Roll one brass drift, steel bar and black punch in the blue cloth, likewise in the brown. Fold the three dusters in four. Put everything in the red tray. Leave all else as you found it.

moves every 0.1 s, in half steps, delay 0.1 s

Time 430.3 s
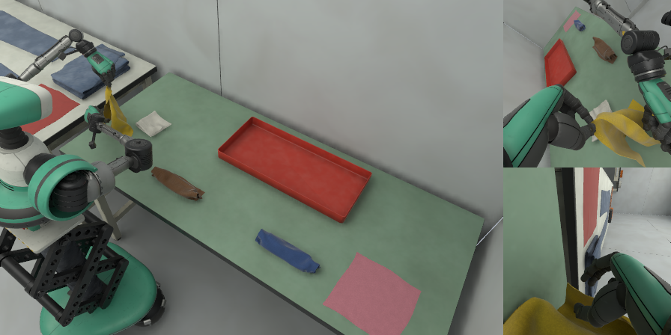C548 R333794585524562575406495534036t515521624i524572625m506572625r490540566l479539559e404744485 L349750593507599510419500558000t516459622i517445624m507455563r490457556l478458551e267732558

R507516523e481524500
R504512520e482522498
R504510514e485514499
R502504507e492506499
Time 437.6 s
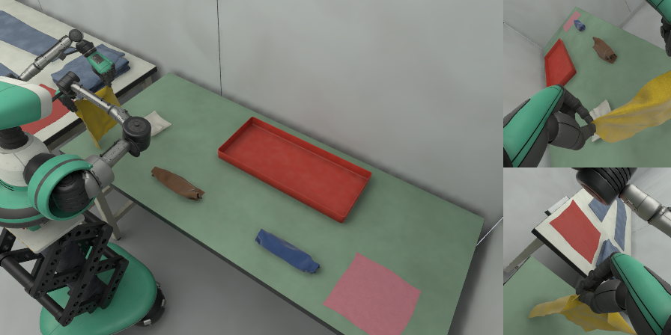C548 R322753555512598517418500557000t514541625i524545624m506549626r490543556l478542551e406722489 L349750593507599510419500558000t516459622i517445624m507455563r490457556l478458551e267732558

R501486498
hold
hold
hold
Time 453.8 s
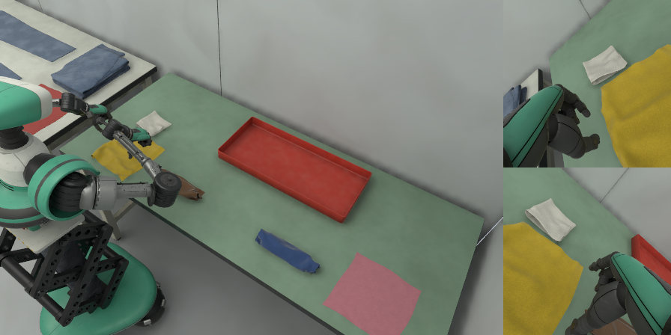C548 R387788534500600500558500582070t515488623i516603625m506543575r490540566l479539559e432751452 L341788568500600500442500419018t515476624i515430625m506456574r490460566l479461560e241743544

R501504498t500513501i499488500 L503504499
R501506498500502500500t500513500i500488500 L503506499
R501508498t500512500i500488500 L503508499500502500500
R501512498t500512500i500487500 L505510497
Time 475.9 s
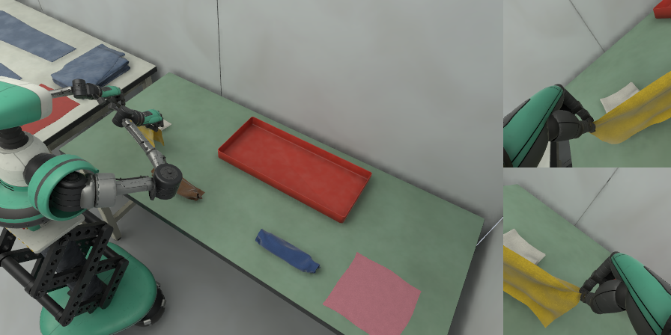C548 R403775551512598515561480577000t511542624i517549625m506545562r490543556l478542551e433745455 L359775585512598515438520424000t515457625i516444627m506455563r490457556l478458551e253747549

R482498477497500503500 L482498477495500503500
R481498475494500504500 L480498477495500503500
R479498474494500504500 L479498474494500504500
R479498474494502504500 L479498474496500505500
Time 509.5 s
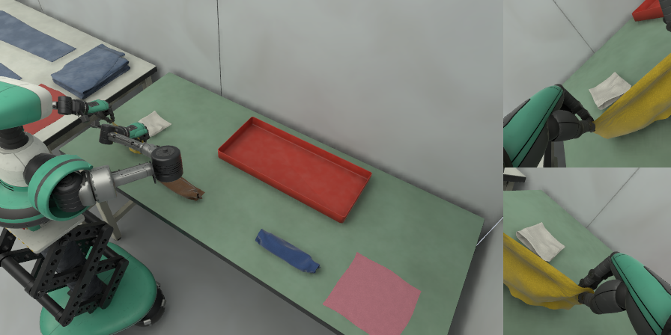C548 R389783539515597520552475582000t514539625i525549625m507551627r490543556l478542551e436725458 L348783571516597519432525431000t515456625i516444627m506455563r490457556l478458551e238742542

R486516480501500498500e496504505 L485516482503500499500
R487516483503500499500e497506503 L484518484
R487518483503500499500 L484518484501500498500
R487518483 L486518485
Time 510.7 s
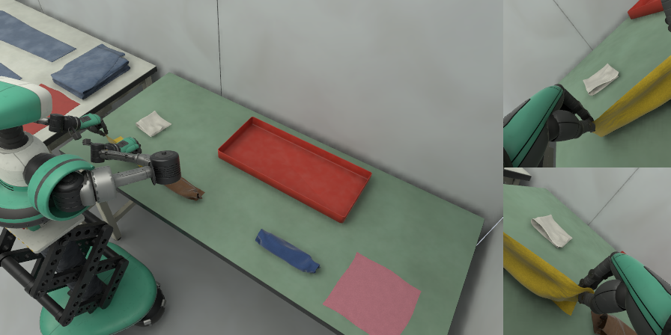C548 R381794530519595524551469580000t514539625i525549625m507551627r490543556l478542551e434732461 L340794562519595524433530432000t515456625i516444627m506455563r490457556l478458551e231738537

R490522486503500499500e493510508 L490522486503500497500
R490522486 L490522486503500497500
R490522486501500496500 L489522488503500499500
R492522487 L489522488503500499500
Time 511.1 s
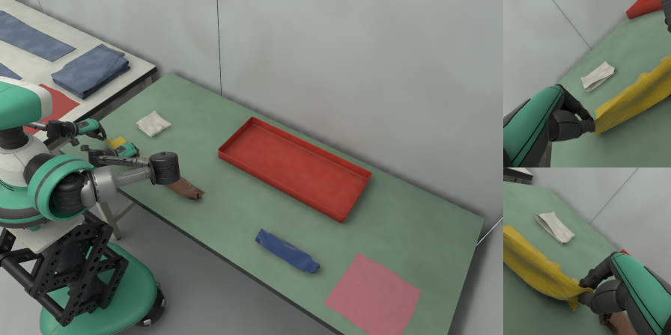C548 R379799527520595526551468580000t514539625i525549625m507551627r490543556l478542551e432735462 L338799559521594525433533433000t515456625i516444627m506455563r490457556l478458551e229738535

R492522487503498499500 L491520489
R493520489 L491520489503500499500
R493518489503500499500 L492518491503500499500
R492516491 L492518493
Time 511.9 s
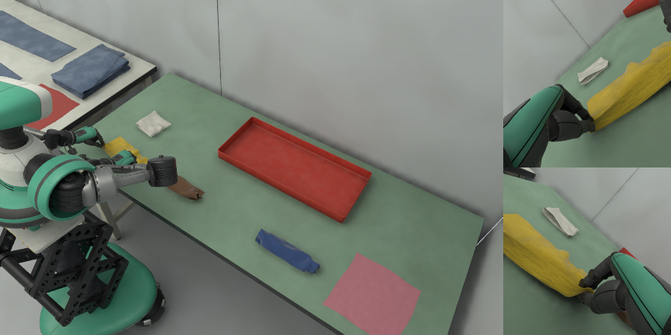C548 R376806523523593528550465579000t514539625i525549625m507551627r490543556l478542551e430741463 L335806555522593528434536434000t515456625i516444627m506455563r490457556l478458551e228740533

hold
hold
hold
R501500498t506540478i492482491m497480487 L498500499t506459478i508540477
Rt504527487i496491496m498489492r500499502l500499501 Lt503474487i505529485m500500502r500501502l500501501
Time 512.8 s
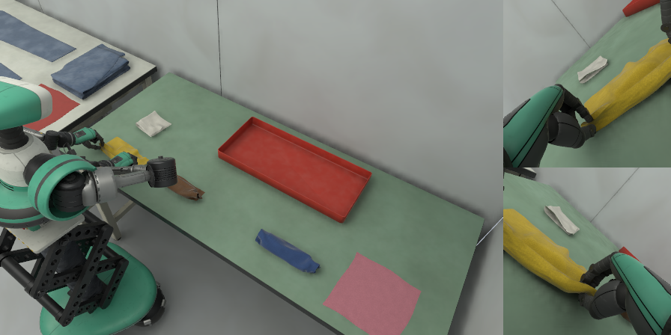C548 R375807522523593528550464579011t515535623i524560625m506562625r490541562l479540556e429742463 L334807554522593528434536434001t516464624i516439625m506456570r490459562l478460555e228740533

R495500496t500494501i499506500m500503500r500500502l500500502e499496504 L497500495t500508500i499495500r500500502l500500502
R495498496t500499501e499498504 L497500497t500501500r500500502l500500502
R497500495r500500502 L496500494i500501500
R497500495t500501500r500499501 L496500494l500500502
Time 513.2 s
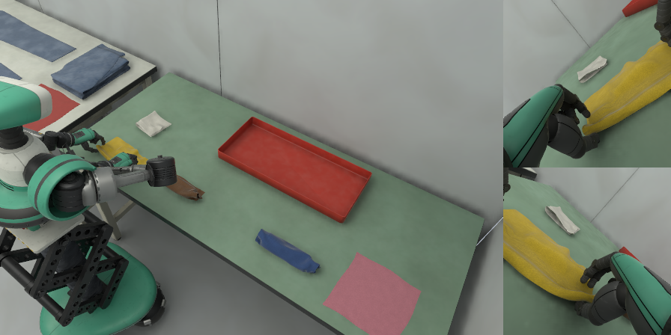C548 R375807521523593528550464579029t515525624i523569625m506569625r490541565l479540559e429742464 L334807553522593528434536434016t515475624i515431625m506456574r490460565l478460558e227739533

R497500497r500499501l500499501
R497500497 L499500497l501500501
Rt500499500 L499500497
hold
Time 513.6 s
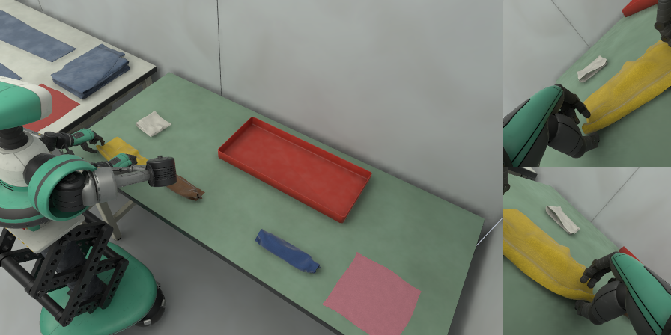C548 R374807521523593528550464579027t515526624i523569625m506568625r490540566l478539560e428742464 L333807553522593528434536434016t515474624i515431625m506456574r490460566l479460559e227738533

hold
Lt500501501
R500498500t500496500i500503500m500503500 L500498500t500504501i500497500
R502490501t500495500 L500492500t499505501
R502478501499500502500 L499484502497500501500i500498500
R504464499497500503500t500499500 L499472502t500502500
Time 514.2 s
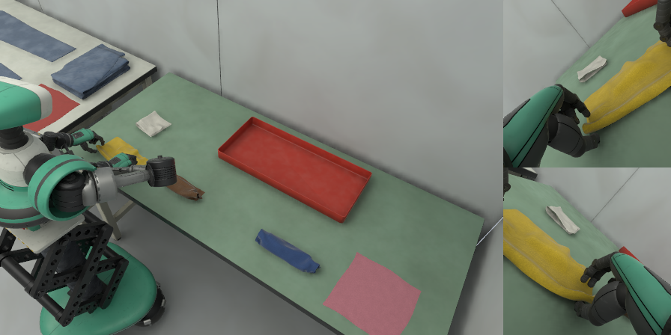C548 R374806521523593528550465579033t515523624i523571625m506571625r490540566l478539560e429742464 L333806553522593528434535434019t515477625i515429625m506456574r490460566l479460559e227738533

R506458500494500504500e518472491 L499470504497500503500
R504470501t500501500 L499480502t501499499
hold
hold
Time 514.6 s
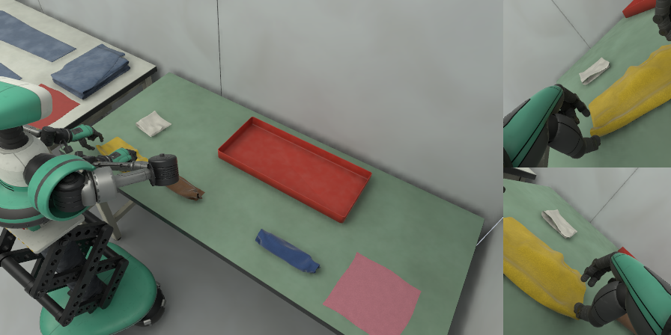C548 R375799521520595525551468580035t515522624i523572625m506571625r490540566l478539560e431738463 L333801553521594526433533433021t515478625i515429625m506456574r490460566l479460559e226734534

hold
R502496501500498500500 L503494503497502501500
R502492501497494501500 L504490506497504503500
R501488503496492501500 L507486511496506505500
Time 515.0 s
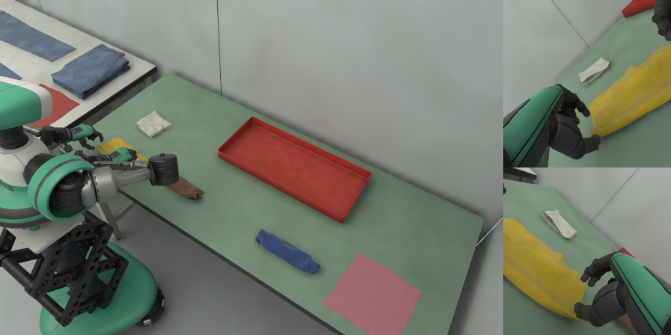C548 R375799521520595525550468581034t515522624i523572625m506571625r490540566l478539560e431738463 L333801553520595525433532433020t515478624i515429625m506456574r490460566l479460559e226734534

R499484504496490501500 L508484513496508507500
R499480504494486498500 L511480516493510508500
R499478504494484500500 L513478519492512510500
R498476506494482500500 L516476520490514511500
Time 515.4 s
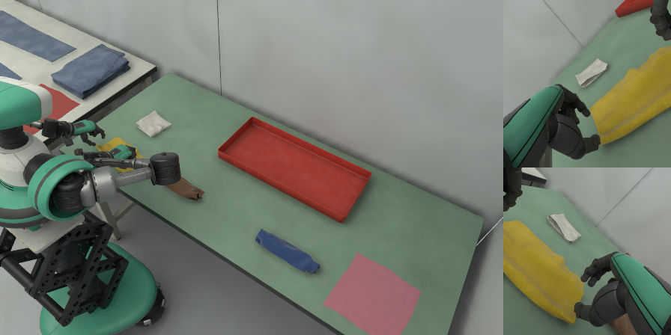C548 R375796522518596523543471586034t515522624i523572625m506571625r490540566l478539560e433734461 L335798556517597520427526436020t515478624i515429625m506456574r490460566l479460559e227732535

R496476505492480499500 L518478521489516513500
R496480505492478499500e513464487 L519480519492520510500
R496484505492476499500 L518482517497524508500
R494488504492476499500 L518484517498526506500
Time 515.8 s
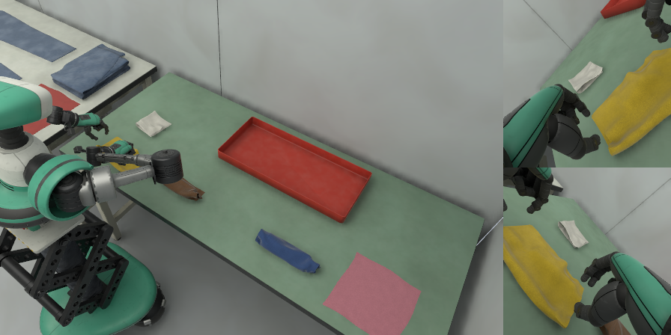C548 R374792523515597520530476592034t515522624i523572625m506571625r490540566l478539560e436728458 L338793560511599513418516445020t515478624i515429625m506456574r490460566l479460559e229732537

R490490503494476498500 L520484515499526504500
R490490503494476498500 L522486516499524504500
R490492503494476498500 L523488512501526504500
R490492503494476498500 L523488512501526504500e521508518
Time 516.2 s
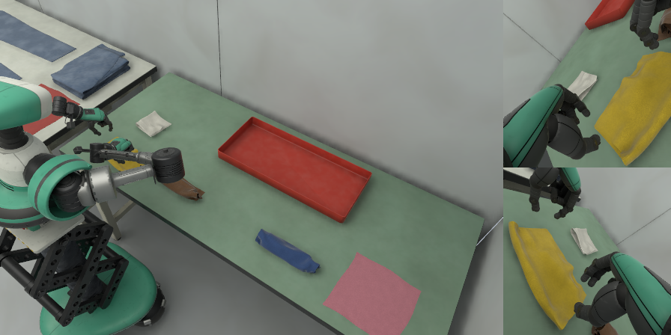C548 R372790523514597518513480597034t515522624i523572625m506571625r490540566l478539560e438724455 L342791563509599510409513460020t515478624i515429625m506456574r490460566l479460559e231734539

R489494502496476499500 L524488510499526504500e523510518
R487494502496476499500 L525488508499526504500
R486494504495476496500e503474499 L523492506498526506500
R488494504495476496500 L522492503501526504500
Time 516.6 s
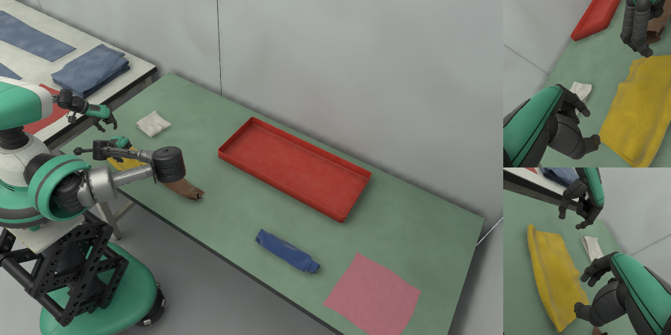C548 R370789524512598517496484599034t515522624i523572625m506571625r490540566l478539560e439721454 L347788565508599508403509477020t515478624i515429625m506456574r490460566l479460559e236737542

R485494506494476498500 L523492501499526504500
R485496506494476498500 L522496499499526504500
R485496506494476498500 L520496496499524504500
R485498506496476499500 L519498494501524504500
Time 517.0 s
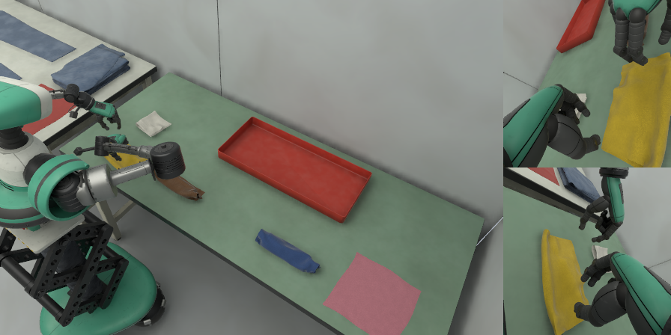C548 R367788525512598515479488597034t515522624i523572625m506571625r490540566l478539560e439716454 L352787565506600506400506495020t515478624i515429625m506456574r490460566l479460559e242741546

R485498506496476499500 L518498491501526504500
R485498506494476498500 L518502489501526503500
R487498508495476496500 L518502489499526502500
R484502509497476497500e491478514 L520504490499526502500
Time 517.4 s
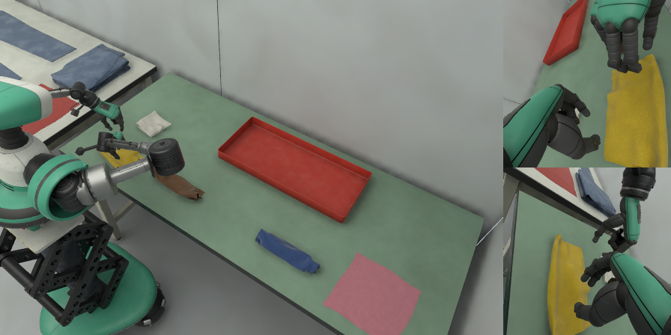C548 R364787526511599513463492593034t515522624i523572625m506571625r490540566l478539560e438713455 L356788563504600505401504513020t515478624i515429625m506456574r490460566l479460559e248744548

R484506509496476499500 L521506488499526502500
R482508509496476499500 L522508486499526502500
R484510509496476499500 L522510486499526502500
R482510511496476499500 L522510484501526503500
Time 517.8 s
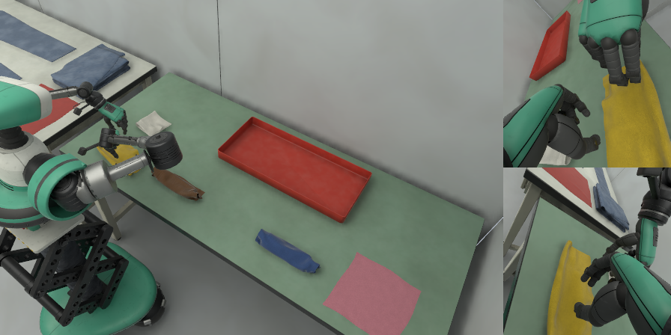C548 R361789528510599513448495585034t515522624i523572625m506571625r490540566l478539560e436709458 L360789561503600504405502531020t515478624i515429625m506456574r490460566l479460559e254746550

R481512513496476499500 L522512484501524503500
R479514512497476497500 L523512482499524502500
R482516511497476497500 L521514482499524502500
R482516509496478499500 L521514482500522500500
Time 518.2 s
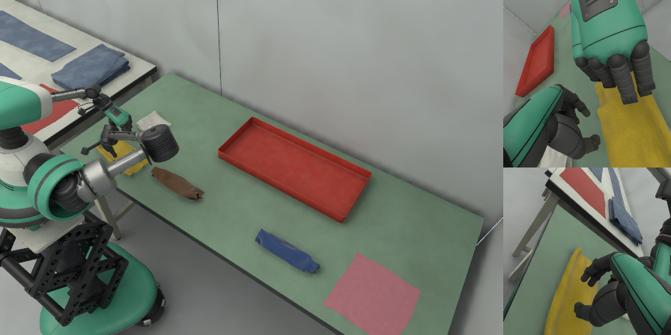C548 R357792530510599512434498575034t515522624i523572625m506571625r490540566l478539560e433707463 L364792557502600503412501548020t515478624i515429625m506456574r490460566l479460559e262749551

R484514509496482499500 L518512483500520500500
R487512508498486499500e477482524 L515510486502516501500
R489510507498488499500e481482519 L512510489502514501500
R492508506498490499500 L509508492499510502500
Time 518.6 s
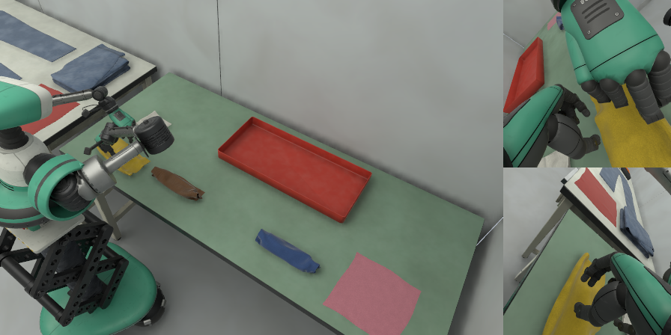C548 R354795532509599511425500566034t515522624i523572625m506571625r490540566l478539560e428703468 L368794554502600504419500559020t515478624i515429625m506456574r490460566l479460559e268752552

R494502506500492500500 L507504492499508502500
R496502501500496500500 L504502495500504500500
hold
hold
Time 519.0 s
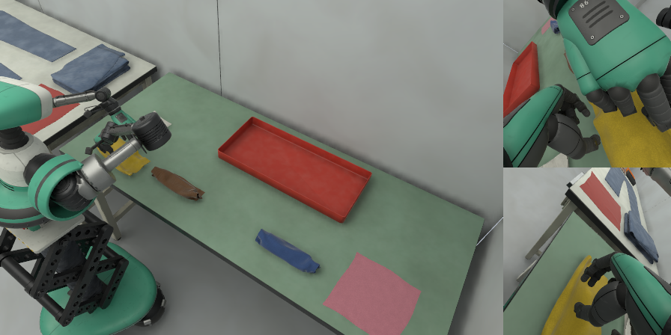C548 R353796533509599510422500563034t515522624i523572625m506571625r490540566l478539560e426702471 L369795553502600503422499563020t515478624i515429625m506456574r490460566l479460559e270753552

hold
R500504500 L498504499
R499508502 L498508499
R501512503497502501500 L499514497
R501516504497504501500 L499516497499500502500
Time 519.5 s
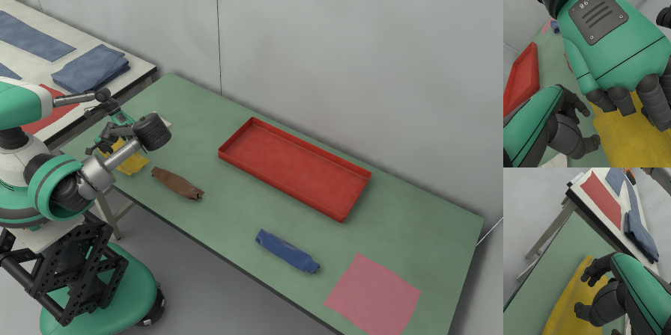C548 R353796533509599510422500563034t515522624i523572625m506571625r490540566l478539560e426702471 L369796553502600503422500563020t515478624i515429625m506456574r490460566l479460559e270753552

R499518504 L499518497
R499520504499502502500 L498518499
R499520502497504501500 L499520497
R501520503497504501500 L501520498
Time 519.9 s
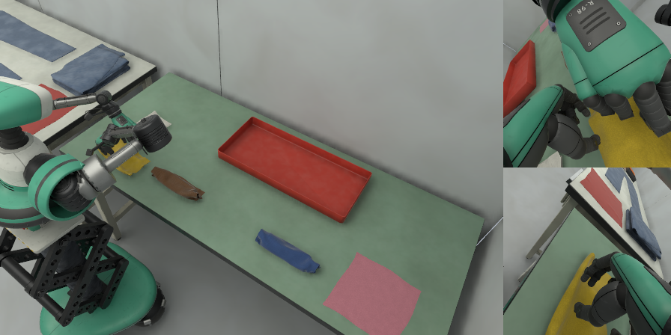C548 R353800534508599509423501564034t515522624i523572625m506571625r490540566l478539560e425706472 L369800553501600503422499563020t515478624i515429625m506456574r490460566l479460559e270754551

R499518502 L500520500497500501500
R499518502499502502500 L500518500
R500518500 L500518500
R502520501 L500518500
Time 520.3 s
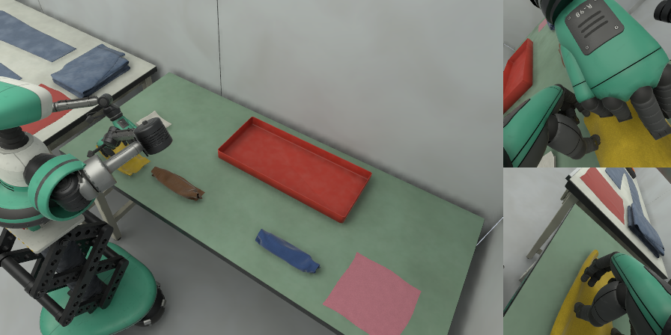C548 R353804534508599507425501566034t515522624i523572625m506571625r490540566l478539560e425709473 L368804552500600502422499563020t515478624i515429625m506456574r490460566l479460559e271755550

R503520499 L500518500
R501518498 L500518500
R500514500 L500516500
R499510502 L500510500
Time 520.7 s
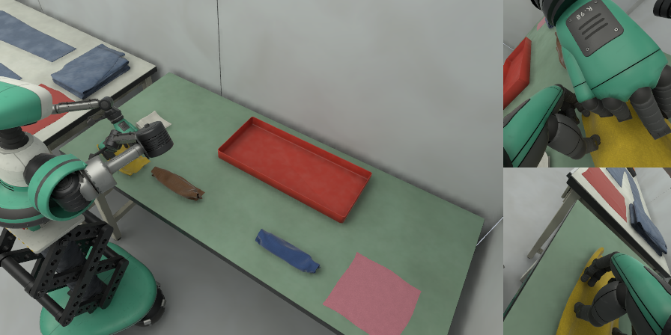C548 R353808534507599507425501566034t515522624i523572625m506571625r490540566l478539560e426713473 L368808553500600502422499563020t515478624i515429625m506456574r490460566l479460559e271757550

hold
L500504500
L500504500
Lt500495499i500505499m500500499r500500499
Rt501503500i501499500m500498500 Lt500489498i501511498m500500497r500500497l500500498
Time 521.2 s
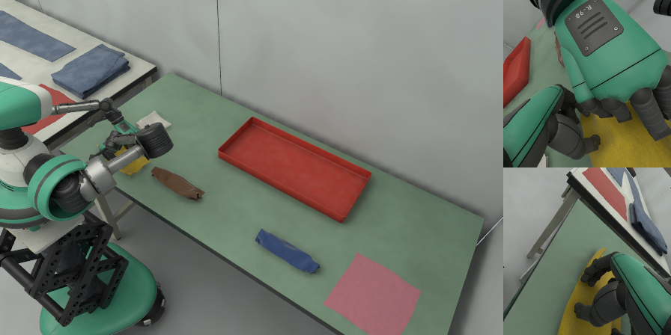C548 R353809534507599507425500566034t515522624i523571625m506571625r490540566l478539560e426714474 L369809553501600502422499563020t515478624i515429625m506456574r490460566l479460559e271757549

Rt501505500i501496500m500496500 Lt502477494i503522494
R501504498 Lt504468488i505531487m500500497r500500497l500500497
Rt500504500i500496500m500496500 Lt503471487i504527487m500500497r500500497
Rt500504500i500496500m500496500 Lt503475489m500500497r500500497l501499498
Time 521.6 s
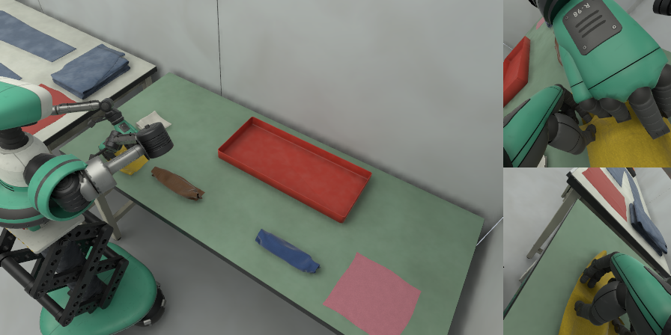C548 R353809534507599507425500566028t515525624i524568625m506568625r490540566l478539560e426714474 L368809553500600502422499563000t516461620i517446621m506456571r490460563l479460557e271757549

Rt500504500m500496500 Lt503475488i504523488m500500497r500500497l501499498
Rt500504500i500496500m500496500 Lt503474487i504525486m500500497r500500497l500499498
Rt501505500i500496500m500496500 Lt503473486i505527485m500500497l500500498
Rt501505500i500496500m500496500 Lt503472486i505528485m500500497r500499498l500500498
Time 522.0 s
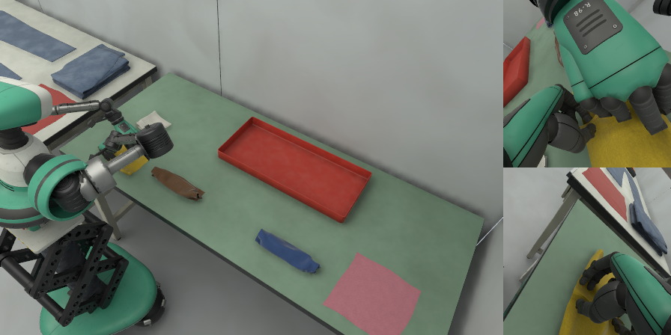C548 R353809534507599508425500566020t514529624i524564625m506563625r490540566l478539560e426714473 L368809552500600502422499563000t516460621i517445622m506456567r490460559l479459554e271757549

Rt501505500i500496500m500496500 Ll500499498
Rt500505500i500496500m500496500 Lt504471485i506529484m500499498r500499499
Rt500505500i500496500m500496500 Lt504470484r499499499l500499499
Rt500506499i500496500m500496500 Lt504469484i506530483
